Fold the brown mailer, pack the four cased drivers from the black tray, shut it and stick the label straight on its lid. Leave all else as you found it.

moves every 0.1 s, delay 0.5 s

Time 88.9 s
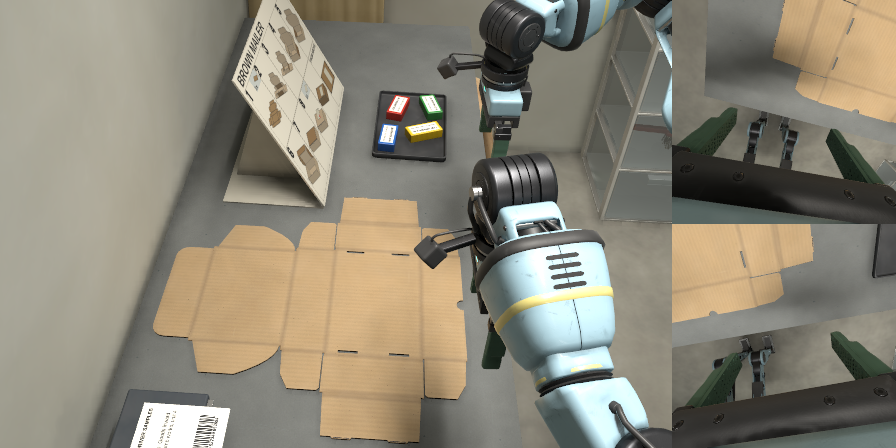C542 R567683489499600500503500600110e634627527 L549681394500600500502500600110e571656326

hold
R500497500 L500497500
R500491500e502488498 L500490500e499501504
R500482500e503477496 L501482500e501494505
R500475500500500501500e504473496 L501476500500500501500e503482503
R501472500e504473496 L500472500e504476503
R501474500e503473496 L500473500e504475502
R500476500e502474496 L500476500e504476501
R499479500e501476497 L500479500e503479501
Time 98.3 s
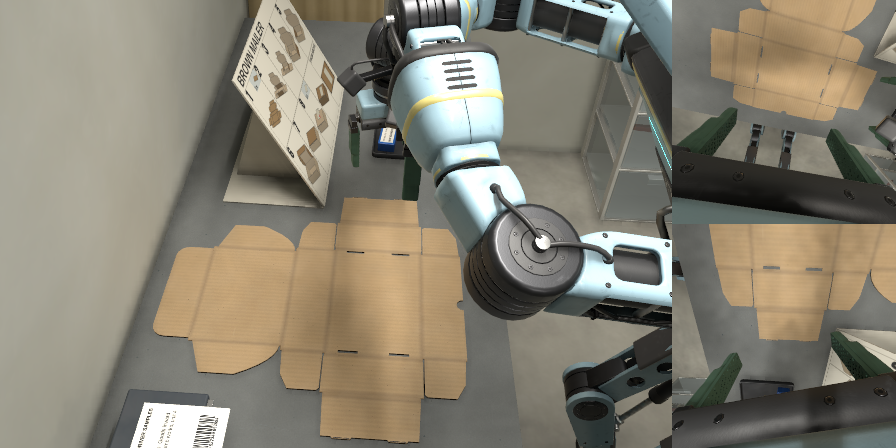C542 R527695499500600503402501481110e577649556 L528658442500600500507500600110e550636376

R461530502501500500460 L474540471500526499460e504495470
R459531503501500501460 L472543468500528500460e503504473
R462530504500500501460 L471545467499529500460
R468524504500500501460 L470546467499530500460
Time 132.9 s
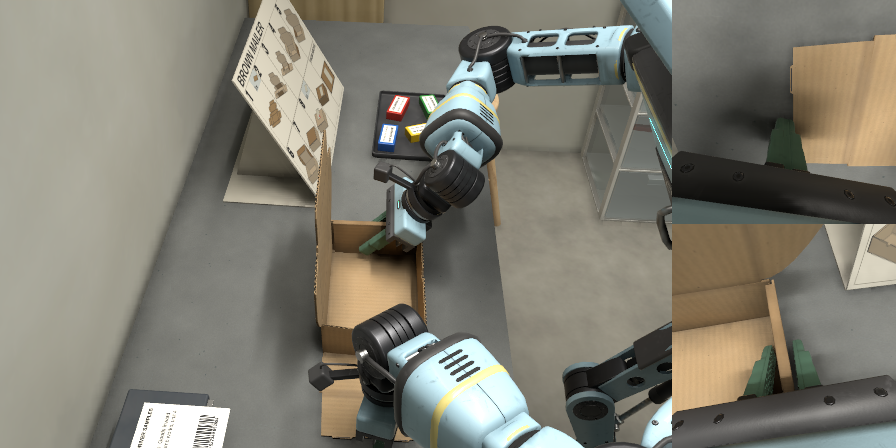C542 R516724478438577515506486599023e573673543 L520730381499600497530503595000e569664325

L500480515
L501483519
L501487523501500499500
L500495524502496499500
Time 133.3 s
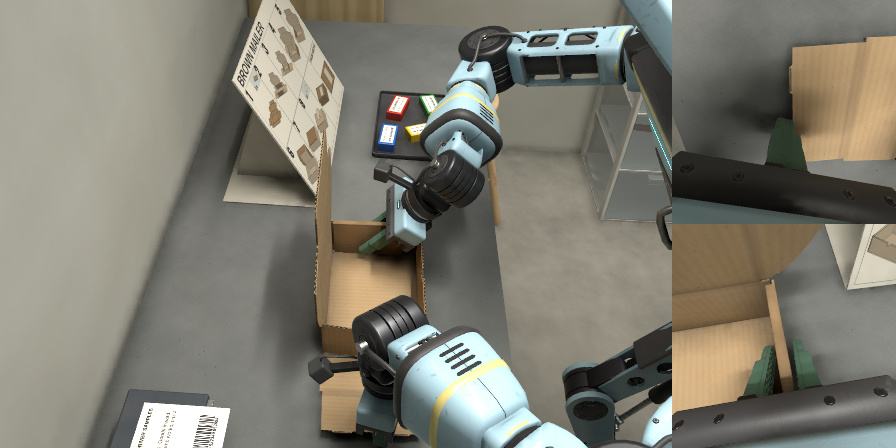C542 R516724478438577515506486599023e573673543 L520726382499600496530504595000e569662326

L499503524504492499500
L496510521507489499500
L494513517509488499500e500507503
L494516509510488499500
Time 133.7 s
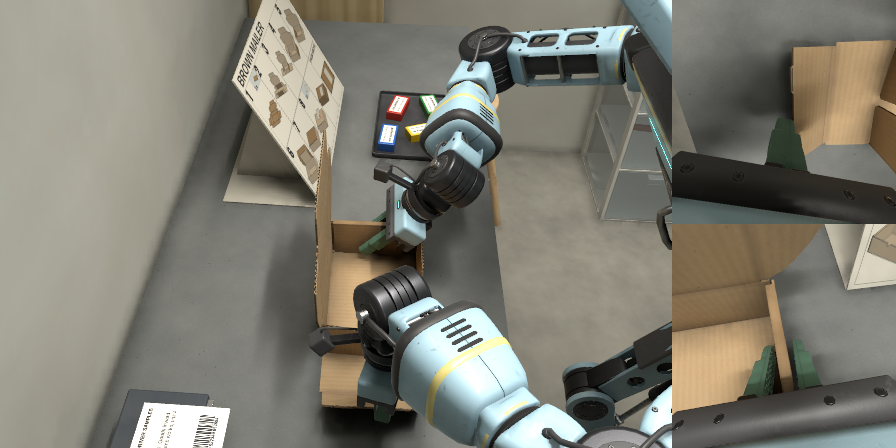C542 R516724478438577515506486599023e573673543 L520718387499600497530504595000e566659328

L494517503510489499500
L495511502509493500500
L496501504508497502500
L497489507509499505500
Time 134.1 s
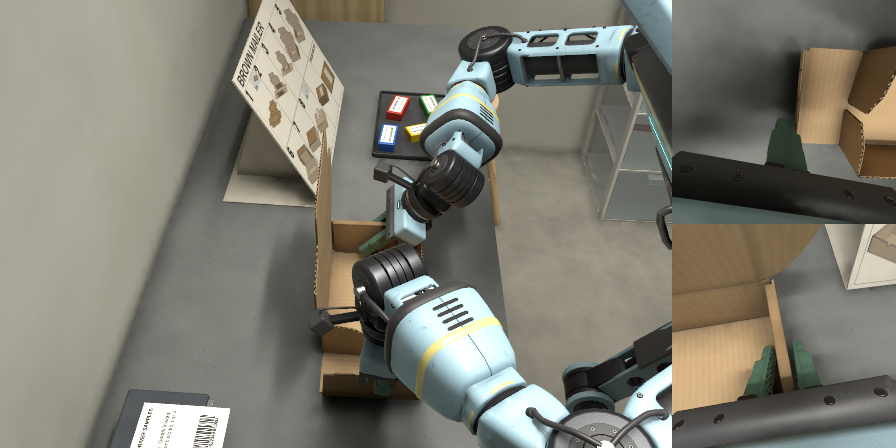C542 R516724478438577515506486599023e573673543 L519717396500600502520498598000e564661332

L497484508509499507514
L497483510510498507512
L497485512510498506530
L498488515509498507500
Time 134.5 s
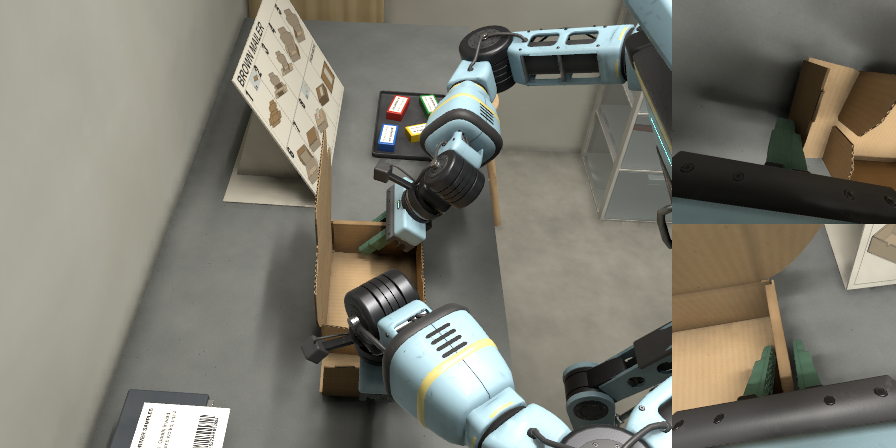C542 R516724478438577515506486599023e573673543 L518723398500599515505485599000e566665330

L497490519508497508540
L497494523506497508540
L497497526504497508540
L498498528501496509500e491501511
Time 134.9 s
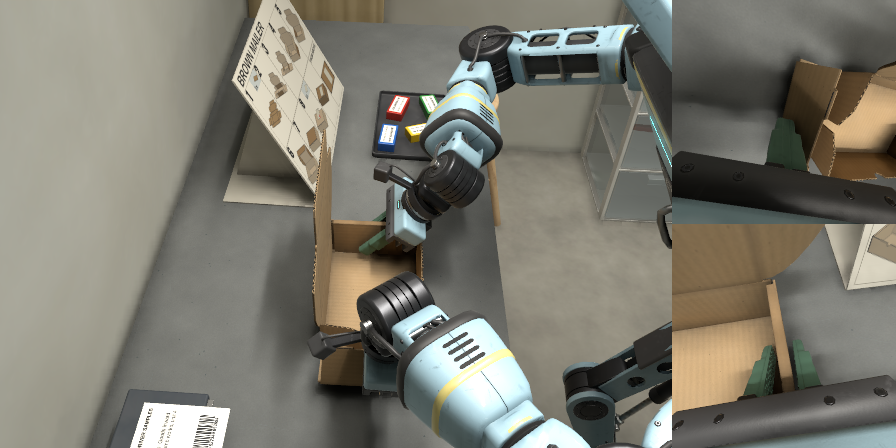C542 R516724478438577515506486599023e573673543 L517717401491596528505472596000e569664326

L498499528498496509500
L496502527494497509500
L494505524490497509500
L494508516487497510500
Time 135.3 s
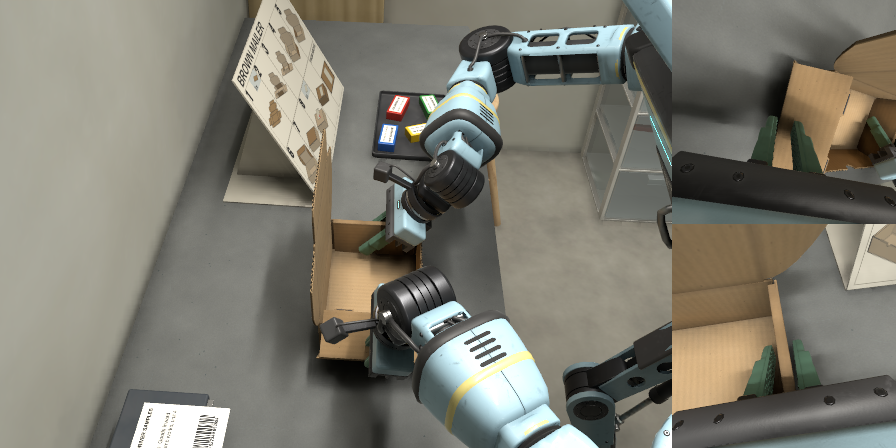C542 R516724478438577515507486599023e573673543 L516713409479590538505462592026e571666325

L495511508485497512503
L496514501484498512500
L496514498486498512496
L495514495489499511500
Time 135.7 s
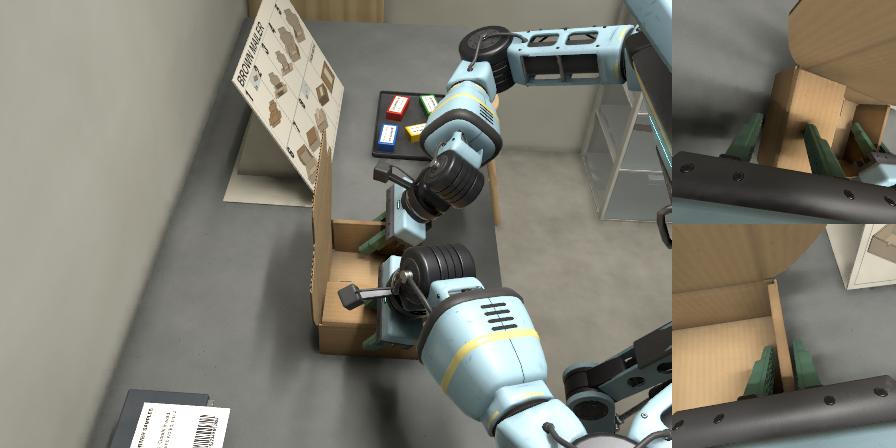C542 R516724478438577515507486599023e573673543 L516712421466587534505465594051e565666331

L495513494491499510485e498504506
L497512492495499507500e500503501
L497510491498500505486e503503496
L497506492
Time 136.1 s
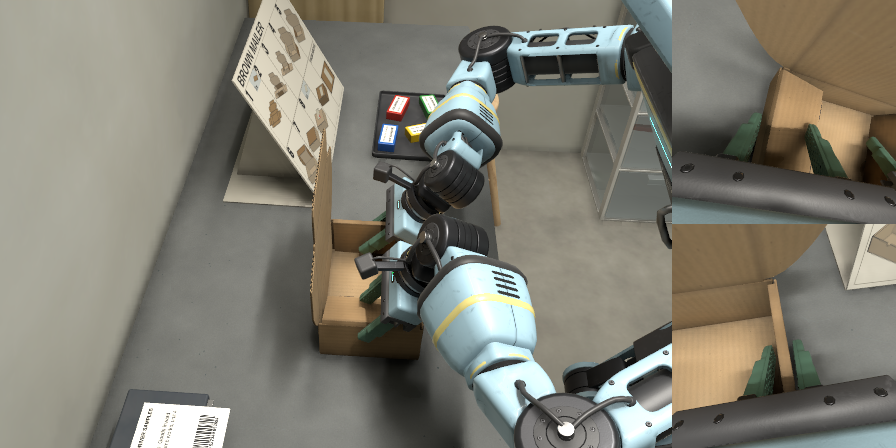C542 R516724478438577515507486599023e573673543 L514715425450585515506486599054e560667342

L498501494499499501487
L498500495499499500500
L497498496499499500491
L497498496499499500491
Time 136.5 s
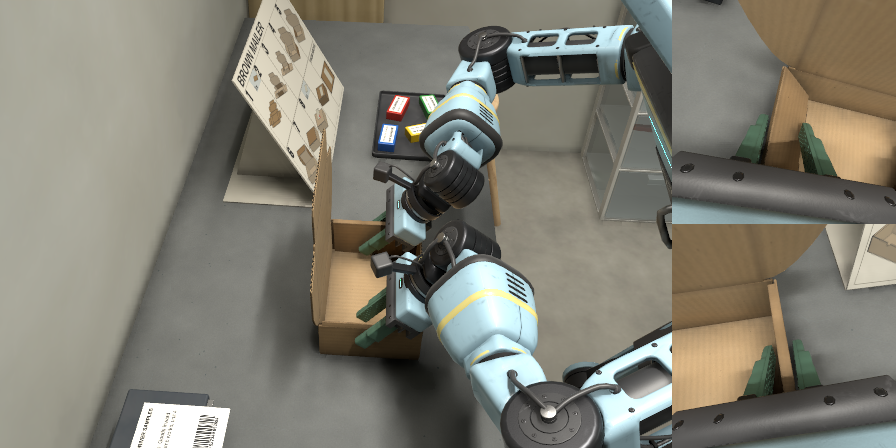C542 R516724478438577515507486599023e573673543 L513720423438578504506499600039e559669345

L497498497500500500492
L497499497500500500492
L497499497499499500493
hold
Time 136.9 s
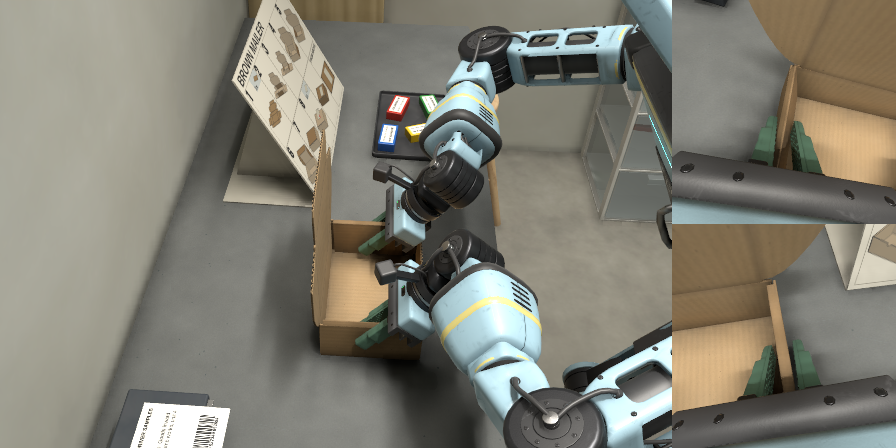C542 R515724478438577515507486599023e573673543 L513721422436577504506500600018e559670344

hold
hold
hold
L498500498500500500500
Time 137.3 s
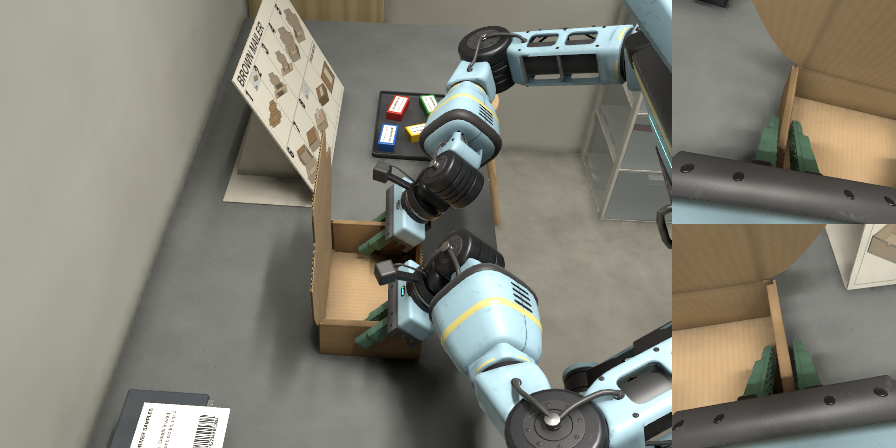C542 R515724478438577515507486599023e573673543 L513721422436577504506499600014e560669344

hold
L498499499
L498499499500499500490
hold
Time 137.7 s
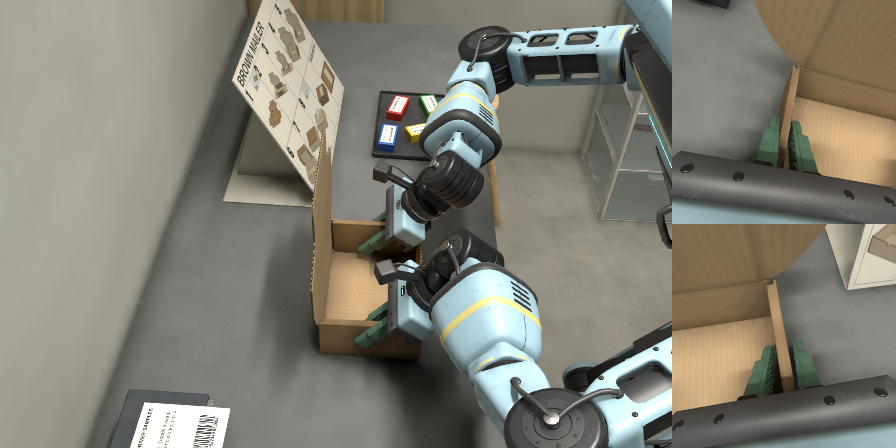C542 R515724478438577515507486599023e573673543 L513721421436577503506500600012e559669344

L498499499500500500495
L498500500500500500495
L498500500500499500495
hold
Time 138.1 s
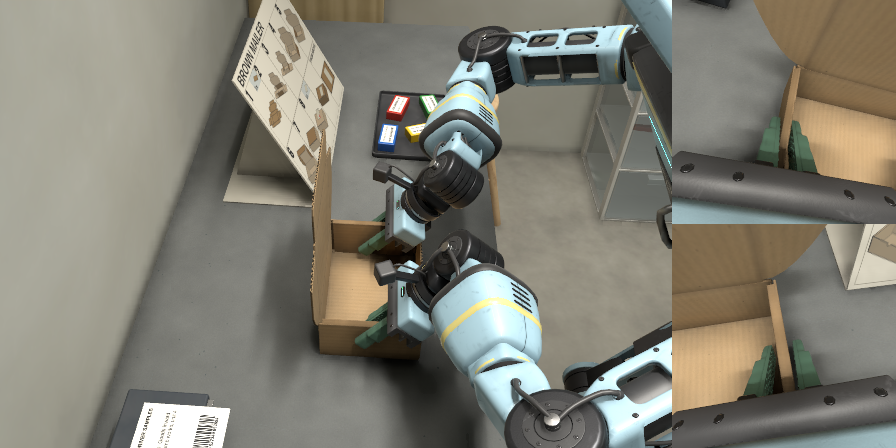C542 R515724478438577515507486599023e573673543 L513721421436577504506500600011e559669344

hold
hold
hold
hold
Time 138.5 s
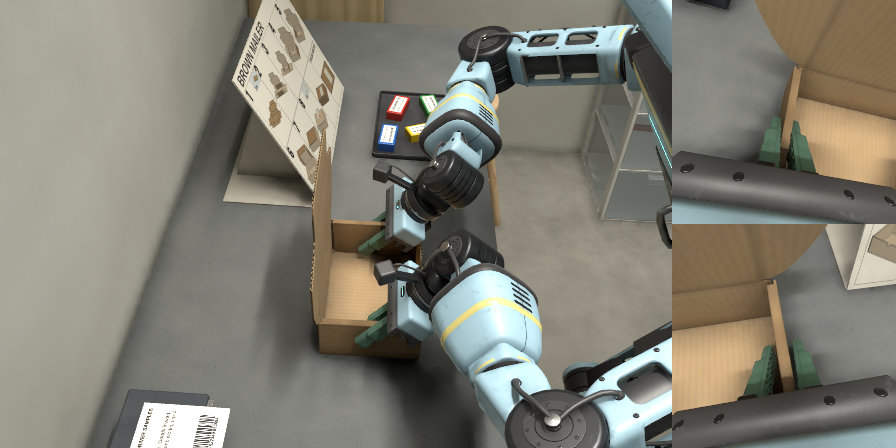C542 R515724478438577515507486599023e573673543 L513721421436577504506500600009e560669344

hold
hold
hold
L499505500497499500507
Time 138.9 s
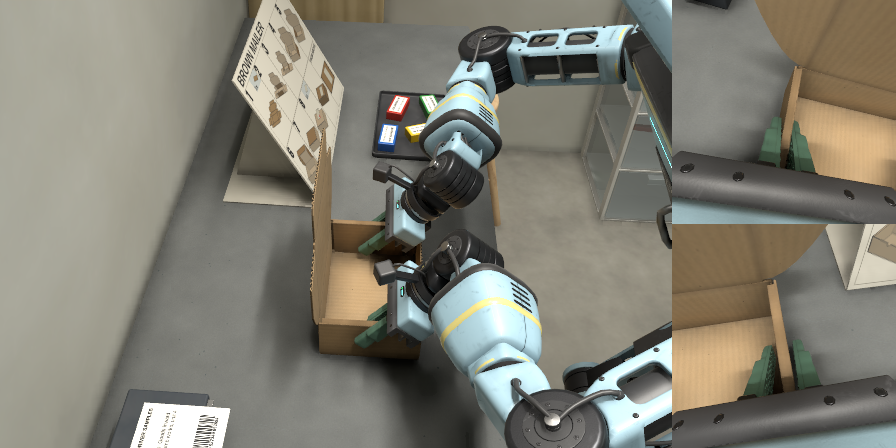C542 R515724478438577515507486599023e573673543 L512721421436577503506501600009e559669344

L499511500493499501500
L499516499490499501500
L499520499490499500507
L498524499492499499500
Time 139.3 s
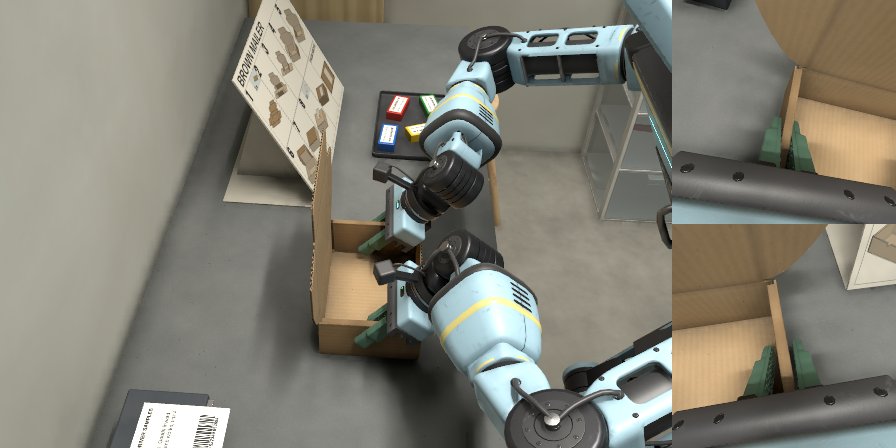C542 R515724478438577515507486599023e573673543 L512721421436577503506501600008e559669344

L497525500495499499507
L497526500
L497523501498499499507e499507507
L496524501e499507507
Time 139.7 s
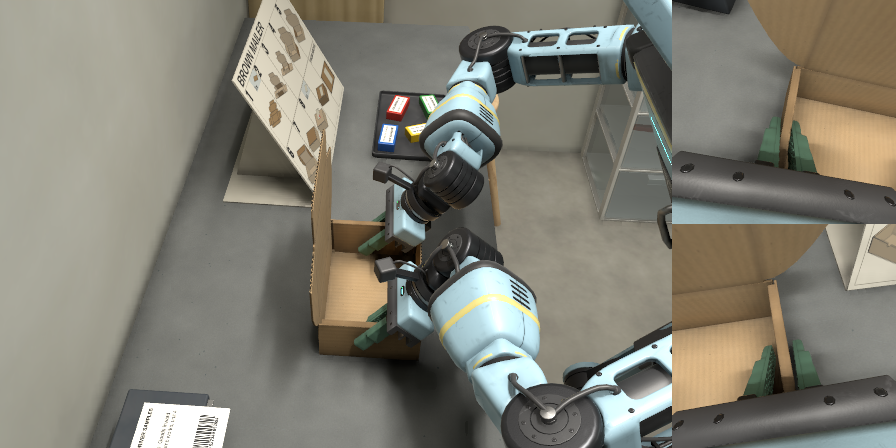C542 R515724478438577515507486599023e573673543 L512721421435576498506507600011e558669346

L495522501499499502515
L495521501499499502507
L495519500498499503497
hold
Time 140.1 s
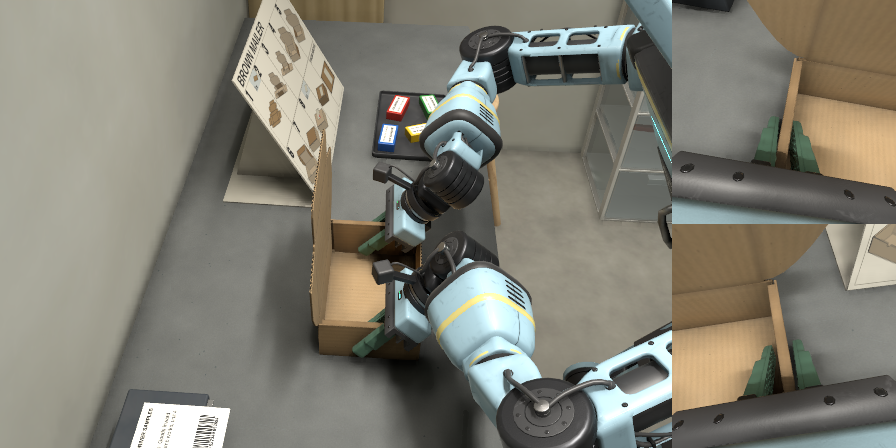C542 R515724478438577515507486599023e573673543 L512725420435576495506512599015e558671348

R499508501500500502511 L495518500498499503511
R498506501500499502500 L497510500
R497504502499498502500 L499502500500498504500
R496501501493498502500 L499498502507498504500
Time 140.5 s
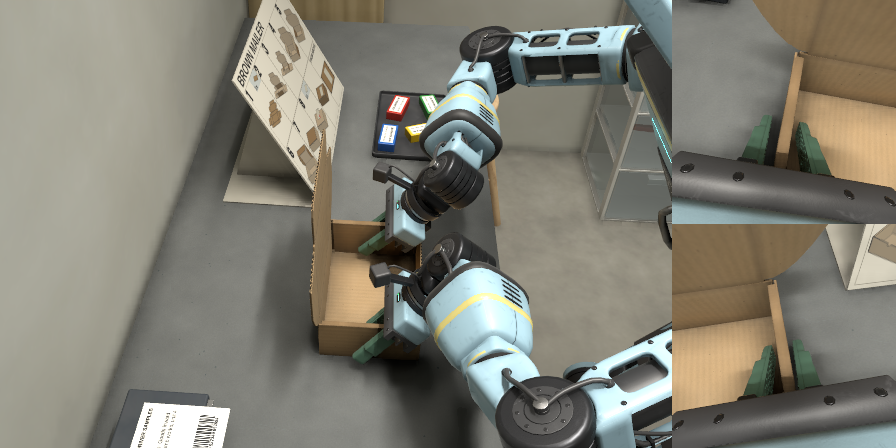C542 R515724478438577515507486599023e573673543 L512726420437578495507512599030e558671349

R497498500487500503500 L500496503512499503500
R498499500490500502500 L500497502510499502500
hold
hold
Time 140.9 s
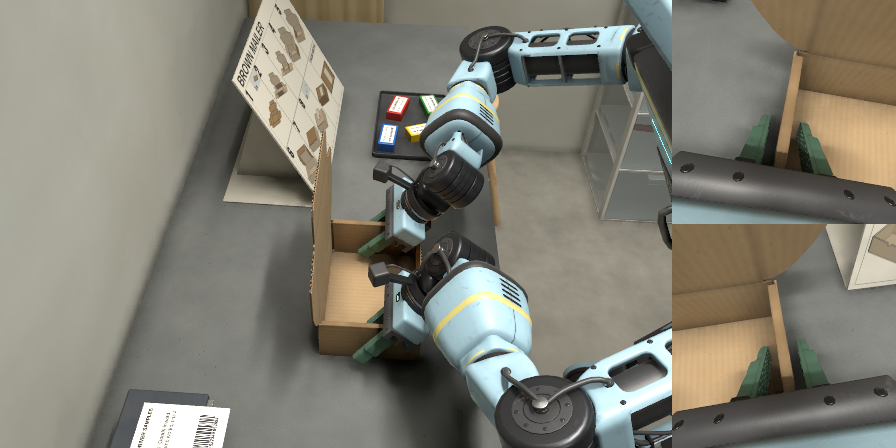C542 R515724478438577515507486599034e573673543 L512726421438578495507513599034e558670349

hold
hold
hold
R501501500499500500500 L501501500
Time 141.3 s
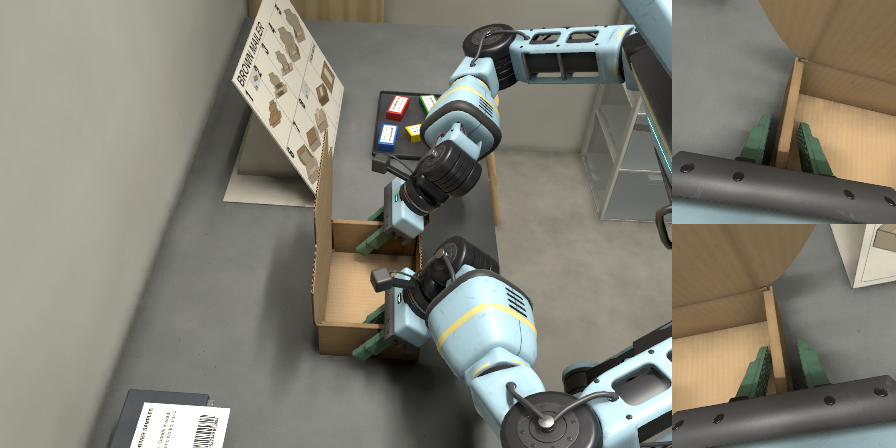C542 R514723478436577504506499600034e576674548 L512725422436577504505500600034e560672344

L502502500
hold
hold
hold
R500487500 L500487500e497490499
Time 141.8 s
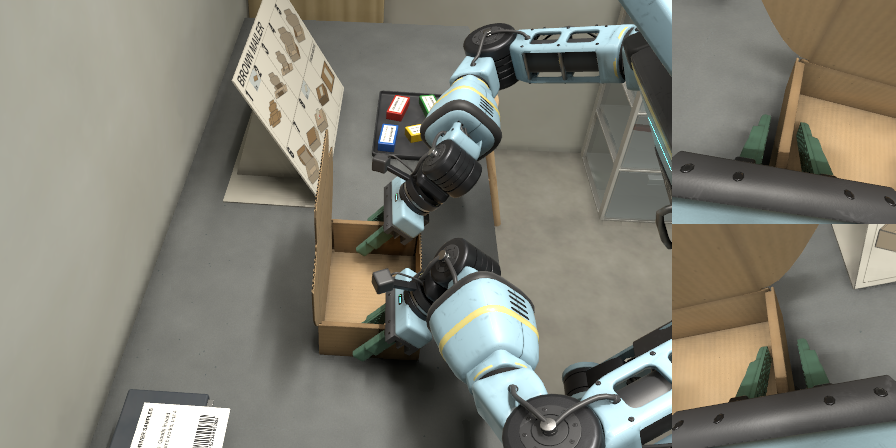C542 R514723478436577504505499600034e576674548 L512725421436577503505500600034e560672344

R500472501 L500473499e496483498
R501458508 L502460496e497478494
R502454518500501499500 L505454491499501499500e500476488
R506463535500502492500 L512455482497507493500e506471477
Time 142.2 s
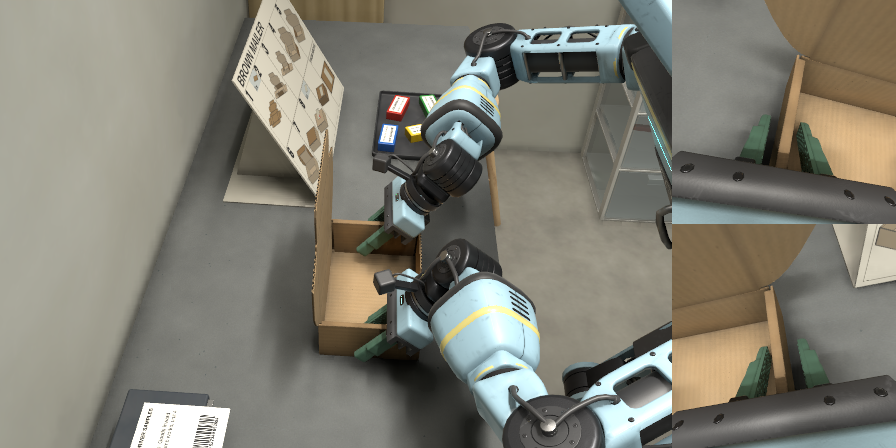C542 R514724478436577503505500600034e577674548 L513725421436577503505500600034e560672344

R510477551499503485540 L519463472494513486500e512469469
R512491560498503482540 L525473461492517481500e520472462
R512500562497503483540 L530481454491520478500e526477460
R512503563498503484540 L532486450491521476500e529481461
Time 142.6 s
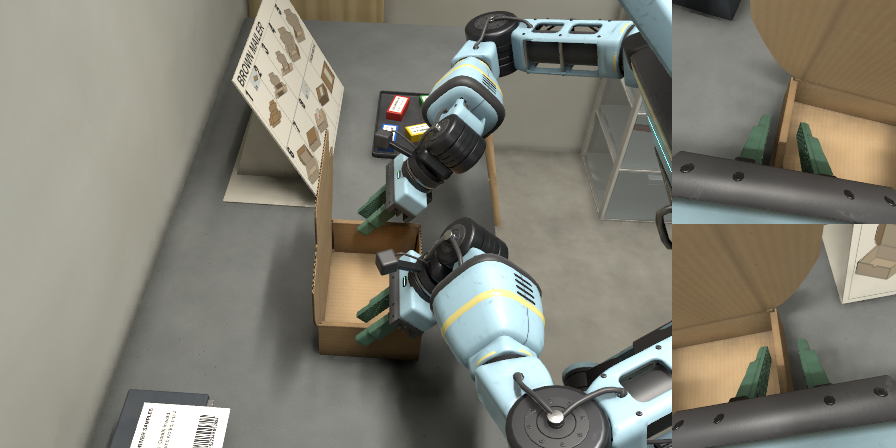C542 R515710480436577503505500600034e576669550 L513712420436577504505500600034e559666343

R512504563499503484533 L533488449491521476500
R512502563498504484500 L530488452492519478500
R512502563498504484500 L526490457493517481500
R513502563499503484500e518492511 L520492467494513485500
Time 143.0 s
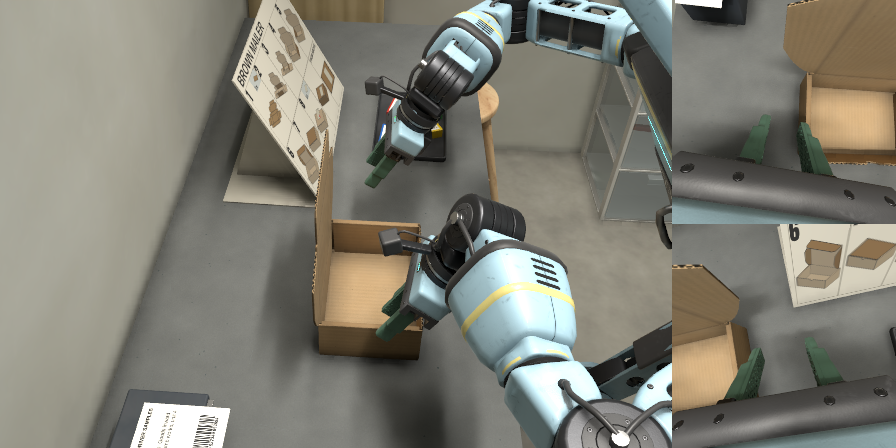C542 R519702502453588504509501600058e585659563 L522697407454589507525505597034e564654330

R512504561499503484500 L514495477496509489500
R511512554499503486500 L508498487498505494500
R509522543499502489500
R506526525500501494500
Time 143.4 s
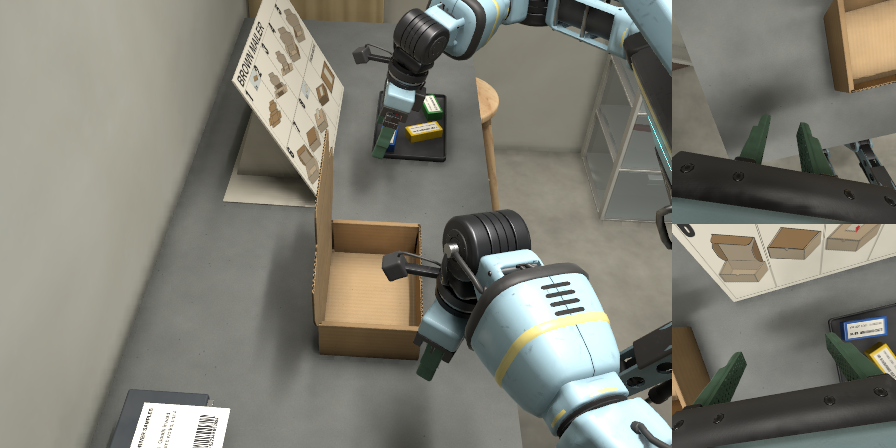C542 R525703529475597502514501599098e598656574 L535692386487599504554503584034e576647316

R502525509
R500516501
hold
R500500500
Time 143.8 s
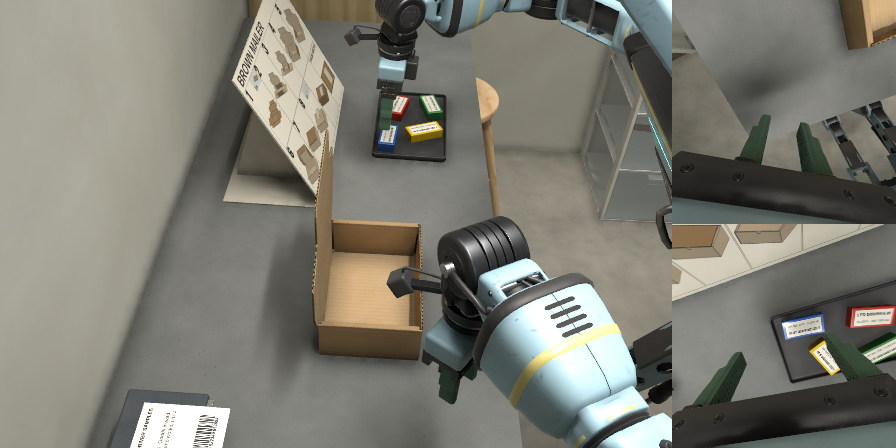C542 R530706553497600500518500598098e605654577 L540690378500600501564499577034e580646312

hold
hold
hold
R499499500
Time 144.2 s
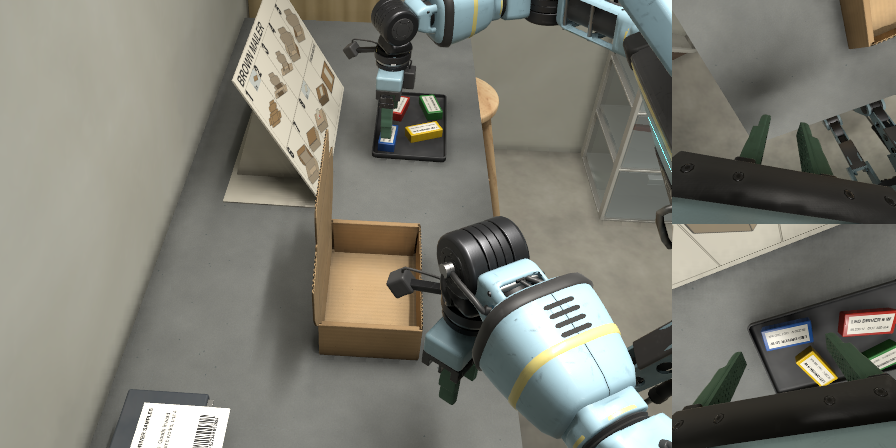C542 R530715557500600500518500598098e605657577 L540690378500600501563499577034e580646312

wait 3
R500512503
R500523505
R501526504
R500521501
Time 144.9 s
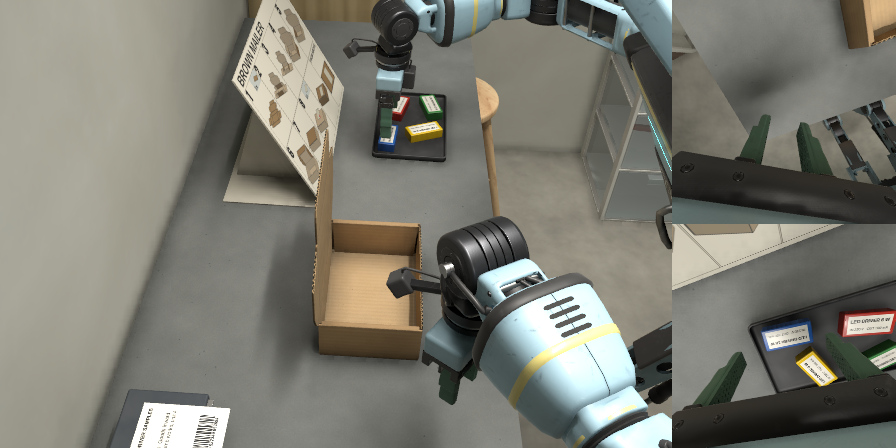C542 R530714558500600500518500598098e605657577 L540690378500600501563500577034e580646312

R500512500
R500504500
hold
R500500500500501500466
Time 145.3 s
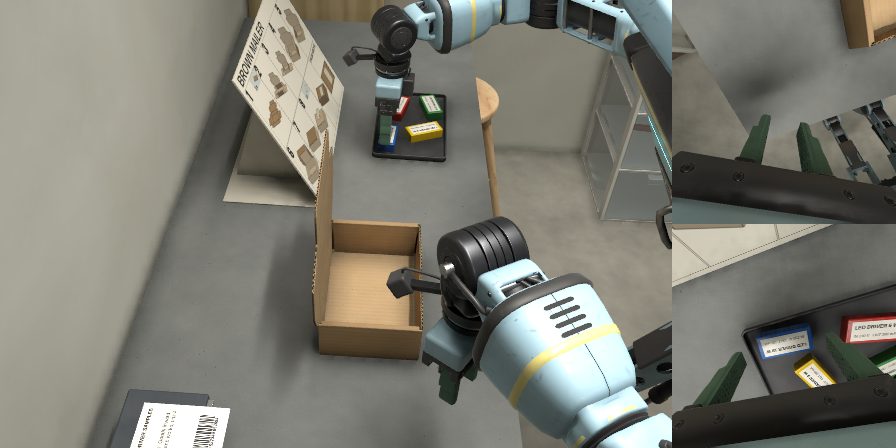C542 R530722559500600500518500598098e605659577 L540690378500600501563500577034e580646312

R500500500e499496500
hold
hold
hold
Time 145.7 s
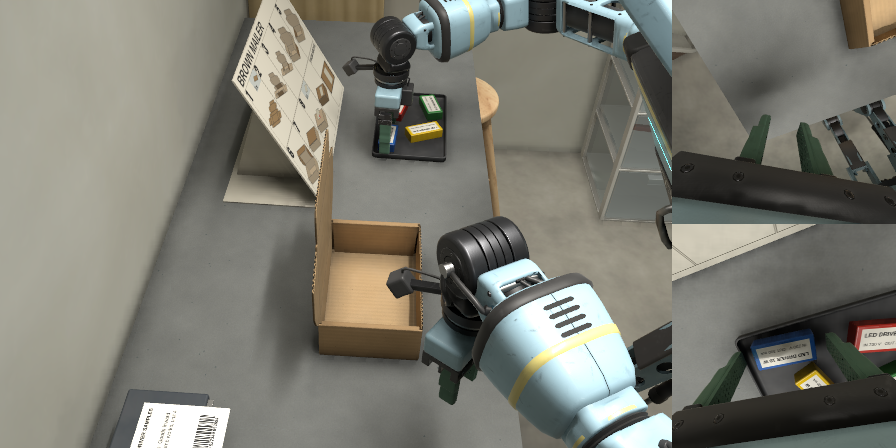C542 R530725559500600500518500598098e605660577 L540690378500600501563500577034e580646312

hold
hold
R500500500500500500490
hold
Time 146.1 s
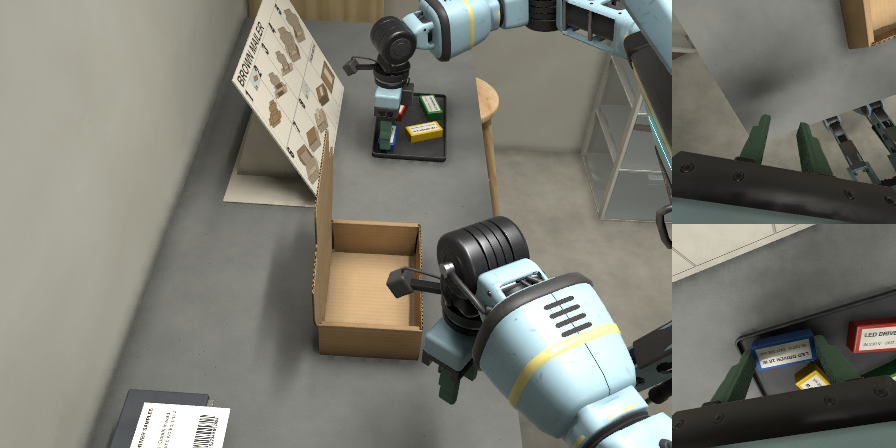C542 R530725559500600500519500598071e605659577 L540690378500600501563500577034e580646312

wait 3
R500485500
R500468499
R499451496
R499445489
R498453469500499499500
R497469449500498499500e480490490
R497484437500498500500e475494486
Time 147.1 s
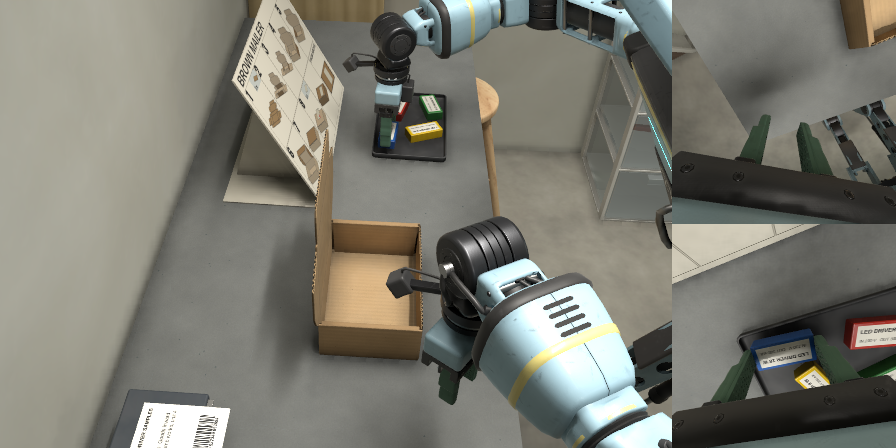C542 R530721559500600500519500598071e605659577 L540690378500600501563500577034e580646312

R497493433499498500500e473499483
R498497432499498500500e470502479
R498498433500498500500e467503474
R497498433500498500500e465502469
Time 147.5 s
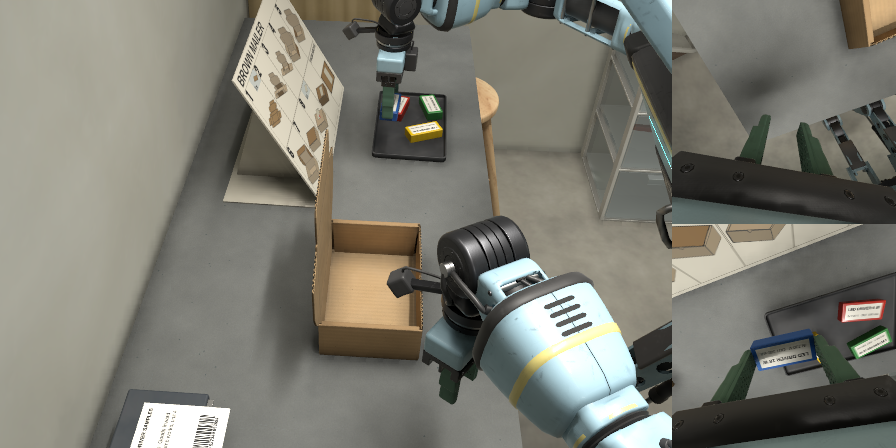C542 R530701550500600500518500598071e604653577 L540690378500600501563500577034e580646312

R497498432e465499466
R497498432500498500500
R498498432500498500500
R497497432499498500500
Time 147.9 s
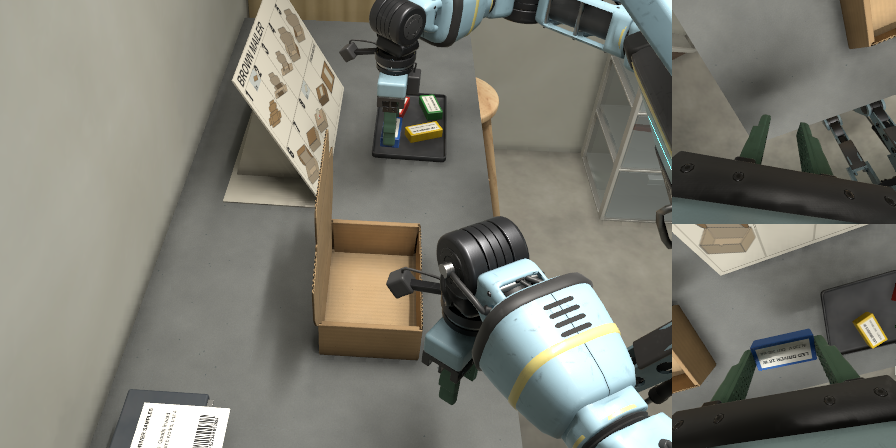C542 R529697521500600500515500599071e592652569 L540690378500600501563500577034e580646312

R497497433499498500500e472497450
R497497433500498500500e476496448
R498498433500498501500e479496444
R498502433500498501500e483499441
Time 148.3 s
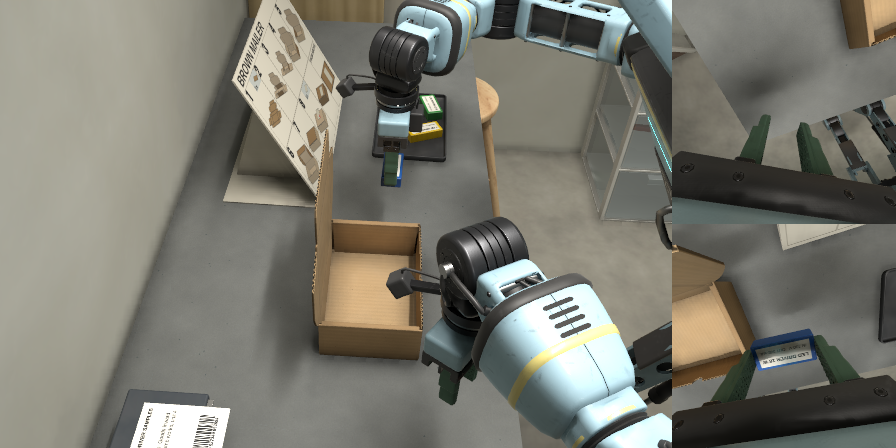C542 R528696488500600501512499599071e573653550 L540690378500600501563500577034e580646312

R497508436499498501500e488501443
R498527450
R499547468
R500557486
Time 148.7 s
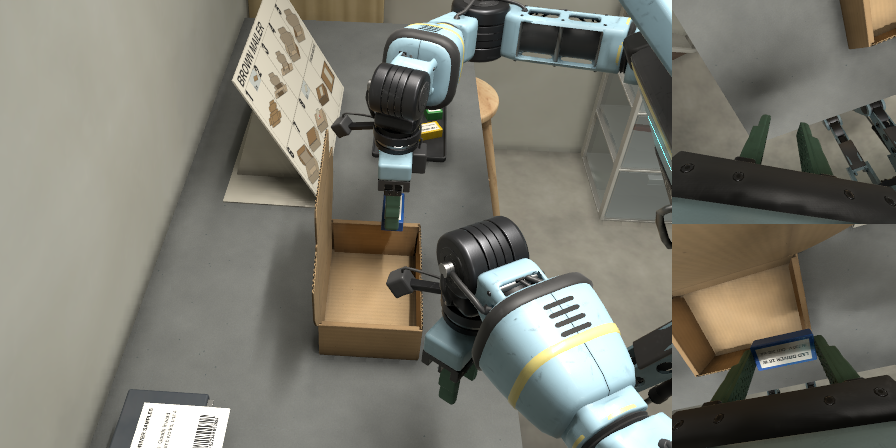C542 R527695463501600501510499600071e564652533 L540690378500600501563500577034e580646312

R500554497500499500500
R500542501
R500529501e503512500
R500514501
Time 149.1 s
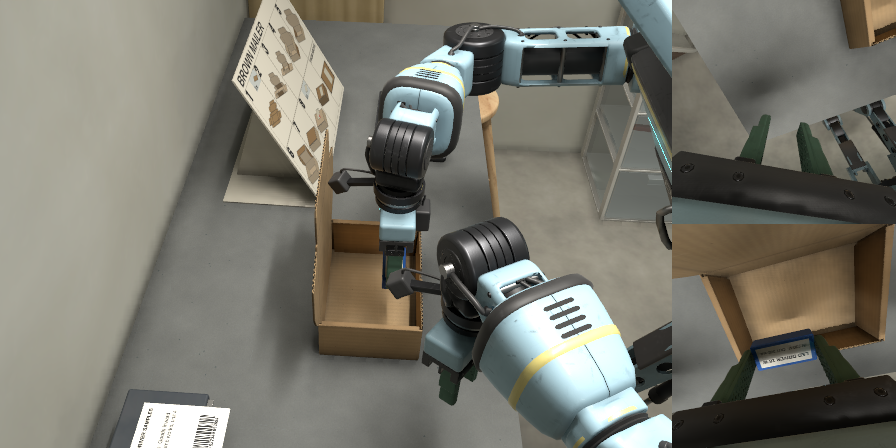C542 R526703438500600500508500600071e559653510 L540690377500600501563500577034e580646312

R500505501
hold
hold
R500502501500500500514
